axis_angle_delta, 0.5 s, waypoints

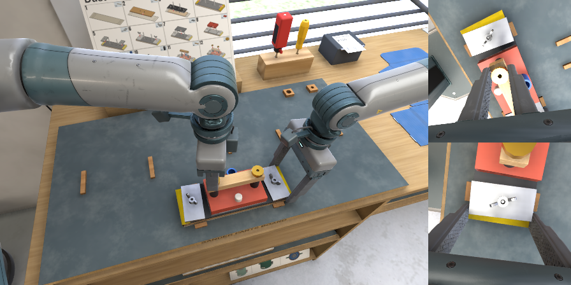R 434 -136 36, -1 21 -98, 100 1 -1, 94. L 437 52 129, 0 0 -100, 96 -29 0, 26. Base. Camera 161 124 632, 59 -16 -79, -26 -96 0

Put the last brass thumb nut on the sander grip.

right position: 0.1 0.0 0.0; rotation: -0.11 -0.98 -0.14 0.3; gripper: 8.2
left position: 0.2 -0.3 -0.2; rotation: 0.00 0.00 -1.00 72.9; gripper: 1.5
base: 0.0 0.0 0.0
